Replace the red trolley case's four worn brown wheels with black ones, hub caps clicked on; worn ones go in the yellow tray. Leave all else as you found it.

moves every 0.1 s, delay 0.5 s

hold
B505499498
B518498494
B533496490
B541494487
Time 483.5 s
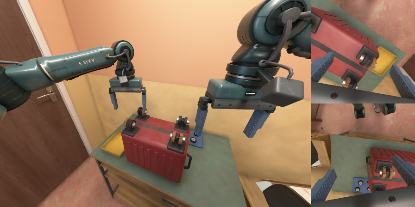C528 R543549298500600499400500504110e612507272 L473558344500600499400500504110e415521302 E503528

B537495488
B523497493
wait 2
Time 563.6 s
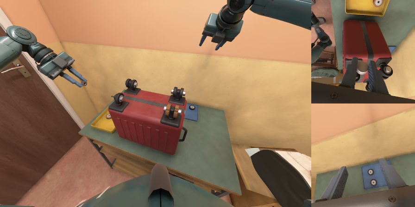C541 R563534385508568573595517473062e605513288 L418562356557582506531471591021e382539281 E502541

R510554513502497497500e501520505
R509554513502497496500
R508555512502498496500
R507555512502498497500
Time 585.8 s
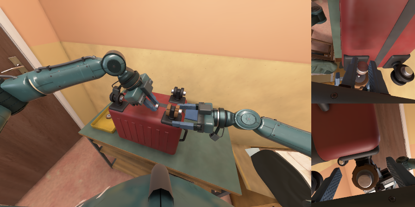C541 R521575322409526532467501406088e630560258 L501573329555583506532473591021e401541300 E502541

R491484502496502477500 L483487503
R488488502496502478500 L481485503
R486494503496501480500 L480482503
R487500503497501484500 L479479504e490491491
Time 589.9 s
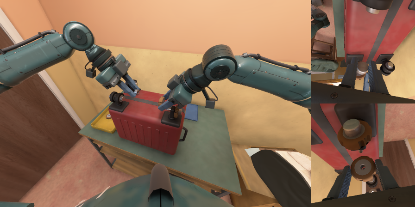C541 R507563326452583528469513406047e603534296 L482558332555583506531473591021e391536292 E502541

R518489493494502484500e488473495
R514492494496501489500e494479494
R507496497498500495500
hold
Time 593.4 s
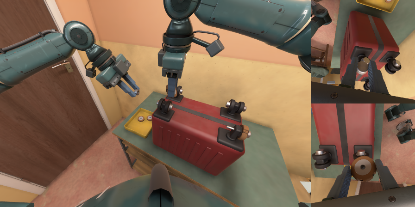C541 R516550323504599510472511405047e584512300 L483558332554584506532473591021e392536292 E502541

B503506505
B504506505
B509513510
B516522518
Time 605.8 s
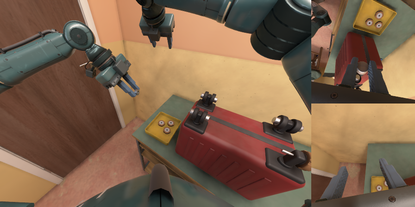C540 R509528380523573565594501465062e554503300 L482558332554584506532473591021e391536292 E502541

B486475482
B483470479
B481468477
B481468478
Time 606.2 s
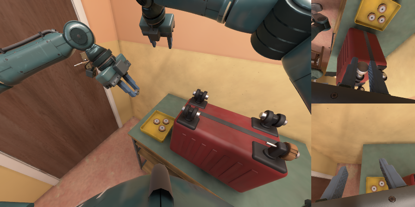C541 R509528380524573565594500465062e555503299 L483558332555584506532473591021e392536292 E502541

B483470479
B486475482
B490481486
B494489492
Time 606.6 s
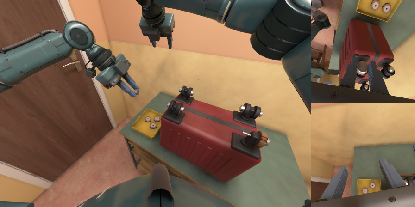C541 R509528380524573565594500465062e552503301 L483558332554584506532473591021e389536292 E502541

B497495497
B498494496
B495487492
B492479487
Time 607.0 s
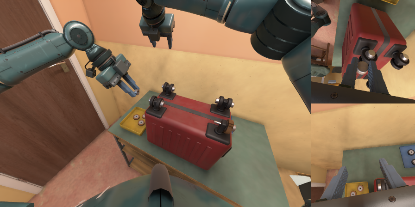C540 R509528380523573565594501465062e554503300 L482558332554584506532473591021e391536292 E502541

B489472483
B487468480
B486466479
B487467480
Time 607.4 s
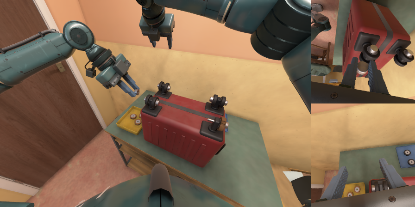C541 R509528380524573565594500465062e554503300 L483558332555583506532473591021e391536292 E502541

B488470482
B490474484
B492481488
B495488492
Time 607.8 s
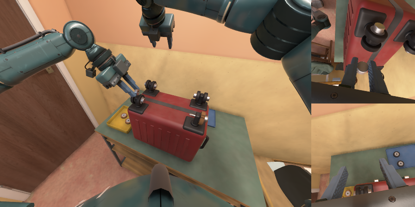C541 R509528380524573565594500465062e555503300 L483558332554584506532473591021e392536292 E502541

hold
hold
hold
hold
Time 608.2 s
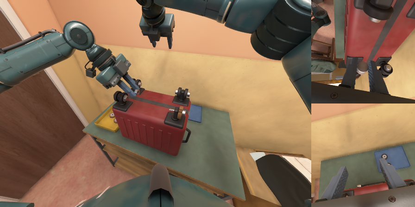C540 R509528380523573565594501465062e554503300 L482558332554584506532473591021e391536292 E502541

hold
hold
hold
R508506507500499500500
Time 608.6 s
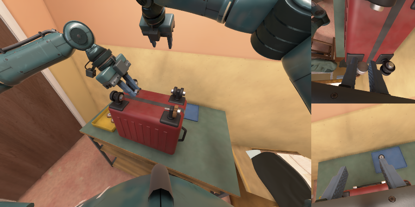C541 R509528380523573565594501465062e555503300 L483558332554584506532473591021e392536292 E502541

R518513515499497500500
R528521523499495500500
R531526527499494500500
R533530527499493500500
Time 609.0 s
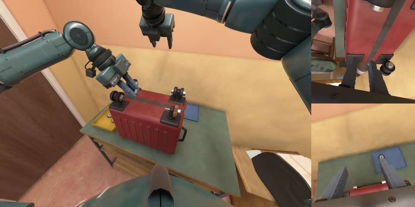C541 R509528380524573565594501465062e555503300 L483558332554584506532473591021e392536292 E502541

R533534525499492500500
R532537523499491500500
R530540521499491500500e525521503
R527542518499491500500e523521502
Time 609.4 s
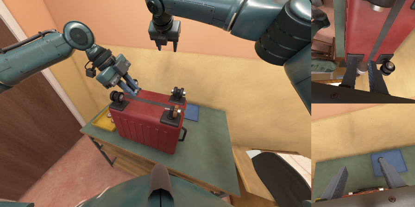C541 R519536388520573565596500471062e563508303 L483558332554584506532473591021e392536292 E502541

R525545514499490500500e524524501
R523548511499490500500e523525500
R521550508499490500500
R517551504500490500500
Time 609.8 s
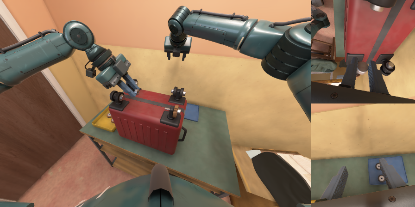C541 R532551398512575566599500483062e574517305 L483558332554584506532473591021e392536292 E502541

R514552500500489501500
R511553497500489501500
R508553495500490500500
R505554492501490500500e512523496
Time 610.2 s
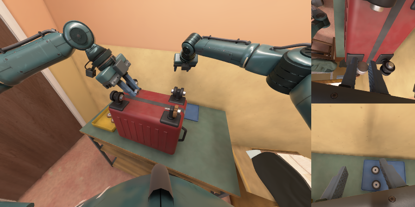C541 R541571403502576565600499497062e583528305 L483558332554584506532473591021e392536292 E502541

R503553490501490500500
R502553488500491500500
R500553487500491500500
R499553487501491500500
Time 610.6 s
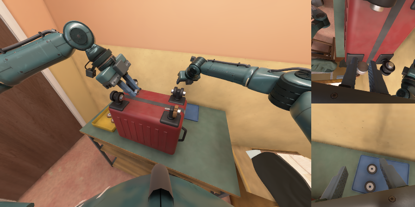C541 R546593402492576565599500512062e590540303 L483558332554584506532473591021e392536292 E502541

R497551487501492500500
R497545489
R497537492
R499521496
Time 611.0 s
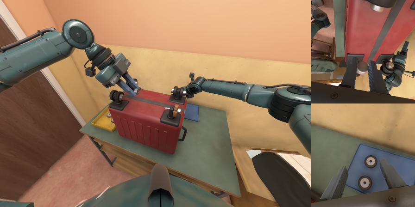C541 R547614397483575564597500526062e594549301 L483557332554584506532473591021e392535292 E502541

R500508499
hold
hold
R496510501500502500500
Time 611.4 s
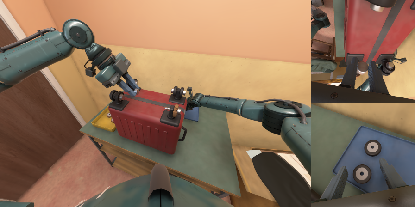C541 R546633393478575563595500533062e593559300 L483557332554584506532473591021e392535292 E502541

R494519502500503500500
R494522501
R498516501501501500500
R501509501
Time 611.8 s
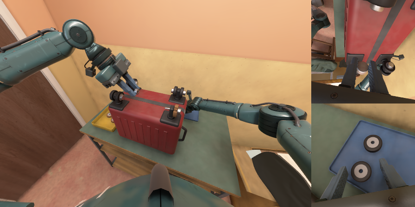C541 R546635392478575563595500533062e592560300 L483557332554584506532473591021e392535292 E502541

R504504502
R504503502
R502505501
R501506500
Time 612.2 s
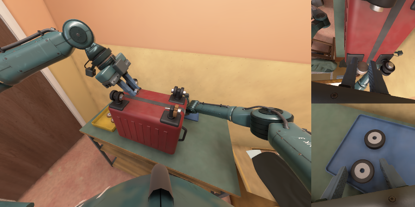C541 R544643393480574564595500530062e588565301 L483557332554584506532473591021e392535292 E502541

R500504500
hold
R500501500
hold
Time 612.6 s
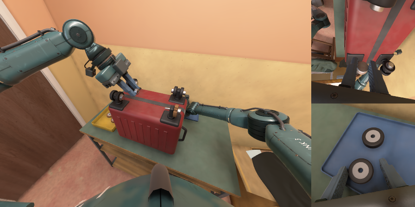C541 R545644393480574564595500530062e587567301 L483557332554584506532473591021e392535292 E502541

hold
R500500500500500500460
R500500500500500500460
R500500500500500500460
R501500500500500500460
R501498500499501501490
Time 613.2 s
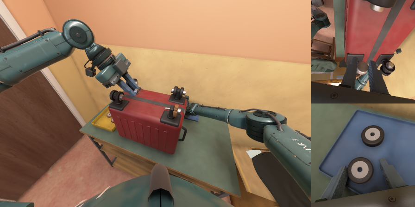C541 R545646393480574564595500530062e586567300 L483557332554584506532473591021e392535292 E502541

R501489499498503503490
R501477499497505505490
R503464499496507508500
R504455498494509511500e519473499
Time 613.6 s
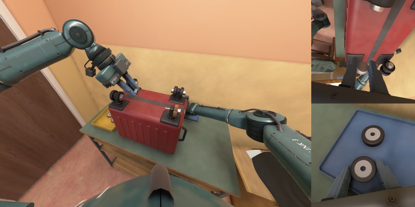C541 R545646393480574564595500530048e586567300 L483557332554584506532473591021e392535292 E502541

R507450496492511514500
R509447495491513515500
R511447493490514515500
R511447492490514516500
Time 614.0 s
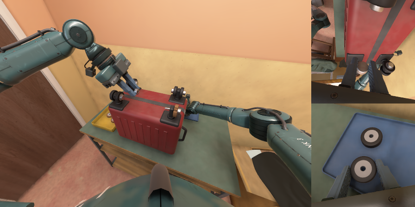C541 R546639393480575563597505525048e591563300 L483557332554584506532473591021e392535292 E502541

R511447490490515516500
R511448488489516516500e518478489
R509448485488517517500e517477488
R507449482488517517500e516479486
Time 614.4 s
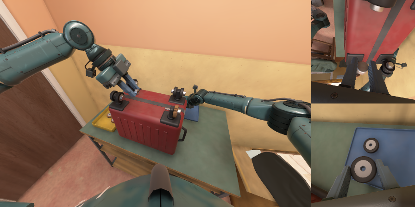C541 R549619391475578558596526506048e600552298 L483558332554584506532473591021e392536292 E502541

R503450478488517517500e516479485
R499453473488518517500
R493456468487518518500
R488458465487518518500
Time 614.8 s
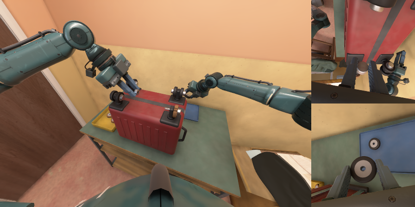C541 R554594386469580551584549476048e608543293 L483557332554584506532473591021e392535292 E502541

R482465461487517517500
R477471459487517517500
R472477459487516517500e509490487
R469481460487516517500
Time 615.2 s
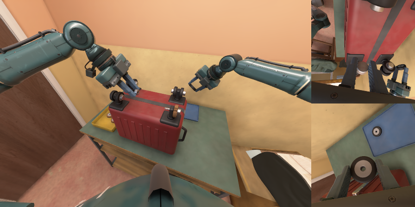C541 R554576377463580547564559451048e615535286 L483557332554584506532473591021e392535292 E502541

R466486461488515516500
R464490462488514515500
R462494464488513514500
R461497466488512514500
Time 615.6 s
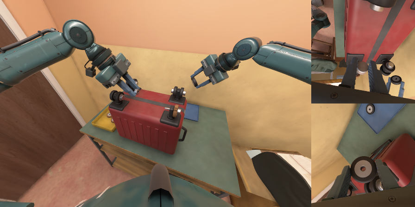C541 R547562361454578543533560427048e620531280 L483557332554584506532473591021e392535292 E502541

R460501468489511514500e494494506
R460506470489511513500
R461513473489511513500
R465520478489510512500
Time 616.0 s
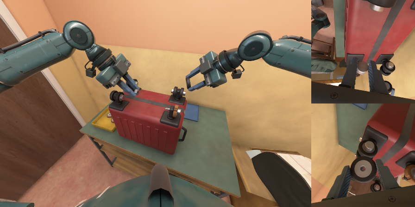C541 R533557344447574541504550414048e621529278 L483558332554584506532473591021e392536292 E502541

R476527486490508511500
R488529493491506509500
R496519497495504505500
hold
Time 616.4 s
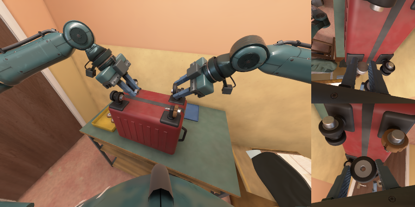C541 R514559330439569539478532408048e617528282 L483558332554584506532473591021e392535292 E502541

hold
R500500500
R500502501
R501508502
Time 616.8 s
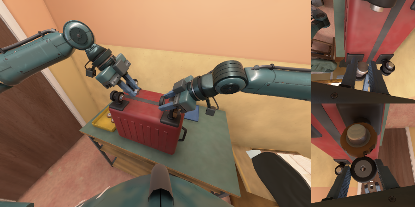C541 R507569326434566537467518408048e615533285 L483558332554584506532473591021e392535292 E502541

R502513502500499501500
R503511501
R505505500
R507501498
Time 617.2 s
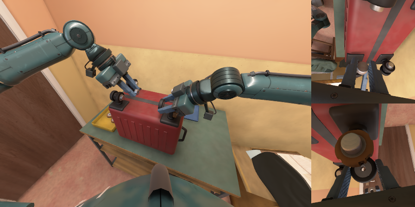C541 R507570326435566537466518408048e615533285 L483558332554584506532473591021e392535292 E502541

R508500497
R507500497
R505499498e504497495
R503500499e502496497
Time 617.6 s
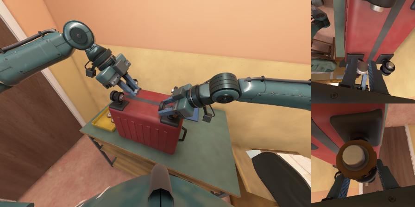C541 R508574326434565536467518407048e617536284 L483558332554584506532473591021e392535292 E502541

hold
hold
hold
R500499500500500500540
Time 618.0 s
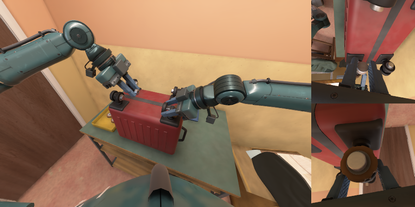C541 R511574325434565536467518407048e619536281 L483558332554584506532473591021e392535292 E502541

hold
hold
hold
hold
hold
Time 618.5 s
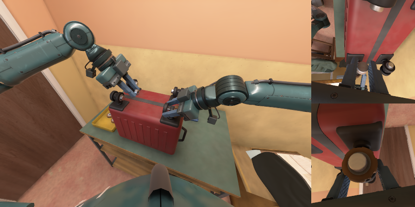C541 R512574325434565536467518407051e619535281 L483558332554584506532473591021e392536292 E502541

hold
hold
R500498499 L501502500
R501490498500500501500 L505507499
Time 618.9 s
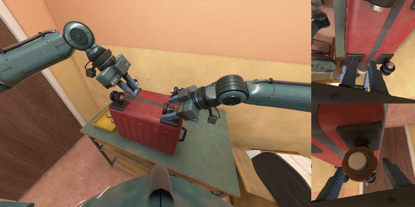C541 R512574325434565536467518407087e619535281 L483558332554584506532473591021e392536292 E502541

R503483496500500503500 L510513498
R510485495500500509500 L517519498500501500500
R516494495500500516500 L522524498
R519505495500499520500 L524523497
R516513495500499521500 L522519497500501500500
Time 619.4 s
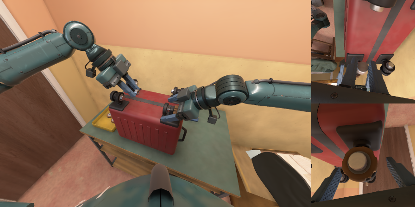C541 R512573325434565536467518407088e619535281 L483558332554584506532473591021e392536293 E502541

R511514497501499518500 L518513497
R507512499501500514500 L516510497
R504510499500499511500 L516507496
R502510499500499510500 L516505496
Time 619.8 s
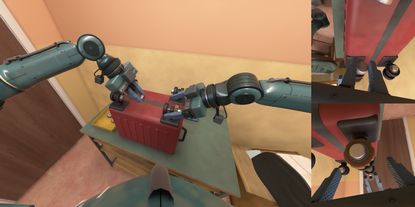C541 R516569323424554536464512407088e627540269 L490567331554584505533473591021e396539296 E502541

R501510499500499509500 L516503495e510497507
R499511500500500507500 L516502495500501500500e510497507
R496513501 L513500495e508496505
R494515502 L510500496e506500504
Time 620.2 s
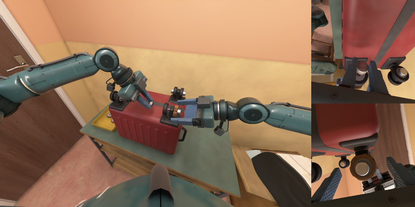C541 R520574322413534536463504407088e631548261 L498572330554584505533473590021e401541300 E502541

R496510501 L505500498500500499500e504500502
R498504500
L500500500
hold
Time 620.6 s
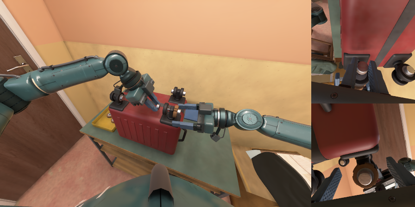C541 R521578322409524535464499407088e630556259 L504574328554584504534473590021e405540302 E502541

hold
hold
R500500500500500501460
R500500500500500501460
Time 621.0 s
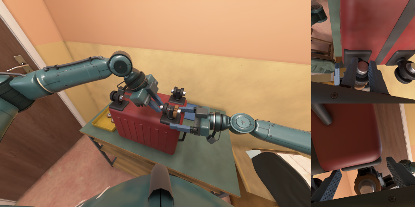C541 R519582322409524535464499407088e630557260 L506573327555583504534473590021e406540303 E502541

R500500500500500500460
R500500500500500500460
R500500500500500500460
R500500500500500500490
R500500500500501500490 L501500500
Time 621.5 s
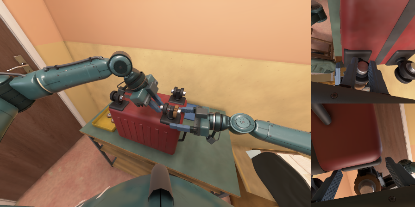C541 R519582322409523535464499407071e630558260 L506573327555583504534473590021e406540303 E502541

R500500500500501500490 L503500499
L505500498
L504499498
L503499498
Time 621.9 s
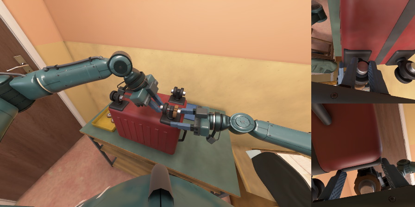C541 R519582322409523534465499406068e630559260 L506573327555583504534473590021e406540303 E502541

L504500498
R499500501 L506500498
R496500502 L508500497
R494500503 L509500496
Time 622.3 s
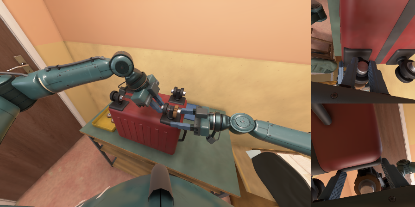C541 R519582322409523534465499406068e629558260 L508573327555583504534473590021e407540303 E502541

R491500504 L512500495
R490500504 L513500495
L513500495
hold
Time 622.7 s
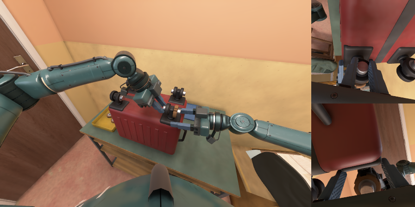C541 R519582322409524534465499406068e629558260 L509573327554584505534473590021e408540304 E502541

hold
R494500502 L507500497
R498501501 L506499497
R500500501501501501500 L501499499
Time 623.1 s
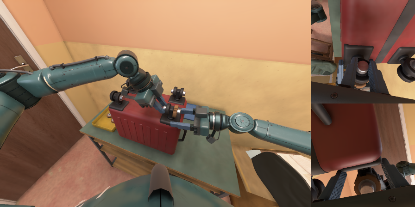C540 R519582322409524534465499406068e629558260 L510573326552585505533474591022e409539305 E502541

R501500501 L498499500
L498499501500500499500
hold
hold
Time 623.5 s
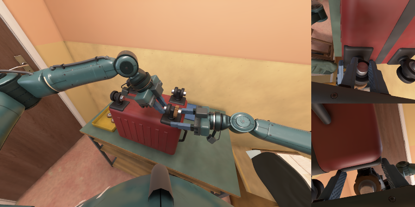C541 R519582322409524534465499406068e630558260 L510574326554584504534474590022e409540305 E502541

L494499501
R501500501 L491499502
hold
R501500501
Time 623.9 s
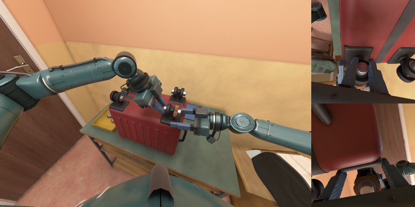C541 R519582322409524534465499406068e630558260 L510574326555584504534473590021e408540304 E502541

L492499503
hold
hold
L494499502
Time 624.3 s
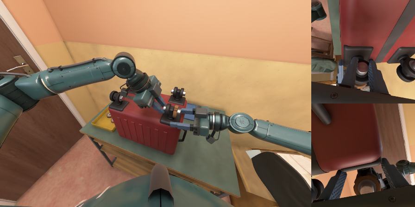C541 R518582322409524534465499406068e629558261 L509574326556583504534473590021e407541304 E502541

L496499501
L497499501
L498499500
L500499500
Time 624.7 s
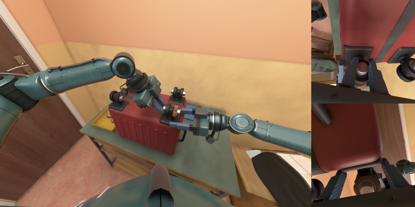C541 R518582322409524534465499406068e629558261 L509574326556583504534473590021e407541304 E502541

L502499499
L504499498
L505499497
R501500502 L506499497
